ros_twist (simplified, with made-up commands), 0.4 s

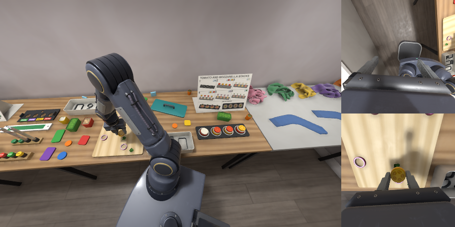R 421 -298 864, 0 0 -100, -88 -48 0, 43. L 335 271 1249, 0 0 -100, 0 -100 0, 110. Base. Head -70 52. Camera -2 -71 1523, 21 -58 -79, -94 -34 0

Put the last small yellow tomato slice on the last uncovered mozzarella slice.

right_twist: {linear: {x: -0.184, y: -0.158, z: 0.021}, angular: {x: 0.00, y: 0.00, z: 0.00}}
right_gripper: {position: 0.043}
left_twist: {linear: {x: 0.000, y: 0.000, z: 0.000}, angular: {x: 0.00, y: 0.00, z: 0.00}}
left_gripper: {position: 0.110}
cmd_vel: {linear: {x: 0.000, y: 0.000}, angular: {z: 0.000}}
head: {pan: 0.00, tilt: 0.00}
